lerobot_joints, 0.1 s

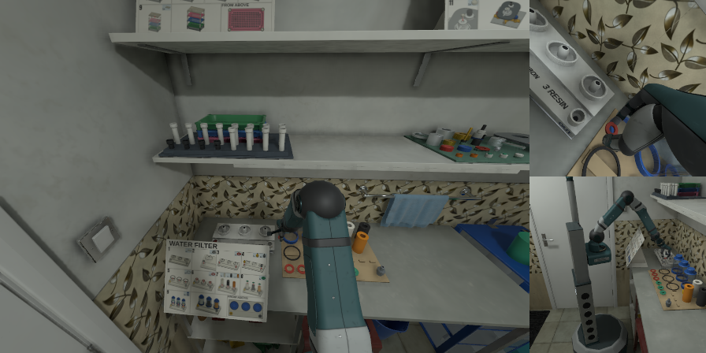R joints 12 36 112 -5 0, 614 -100 118, 0 0 -100, 98 -20 0, 10, tips 15 29 124, 16 63 125, 7 44 65. Torso joints 731. Base. Camera 27 149 847, 83 -23 -50, -27 -96 0
{"j1.pos": 11.8, "j2.pos": 36.0, "j3.pos": 111.9, "j4.pos": -4.8, "j5.pos": -0.1, "grip.pos": 10, "thumb_x.pos": 15.2, "thumb_y.pos": 28.6, "thumb_z.pos": 124.1, "index_x.pos": 15.7, "index_y.pos": 62.7, "index_z.pos": 124.9, "middle_x.pos": 6.5, "middle_y.pos": 43.7, "middle_z.pos": 65.3, "t1.pos": 730.8, "forward.pos": 0.0, "left.pos": 0.0, "turn_left.pos": 0.0}

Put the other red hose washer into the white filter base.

{"j1.pos": 8.1, "j2.pos": 38.3, "j3.pos": 108.8, "j4.pos": -4.0, "j5.pos": 0.1, "grip.pos": 0, "thumb_x.pos": 16.1, "thumb_y.pos": 34.5, "thumb_z.pos": 122.2, "index_x.pos": 16.4, "index_y.pos": 57.9, "index_z.pos": 123.9, "middle_x.pos": 6.5, "middle_y.pos": 43.7, "middle_z.pos": 65.2, "t1.pos": 730.8, "forward.pos": 0.2, "left.pos": 0.0, "turn_left.pos": 0.0}
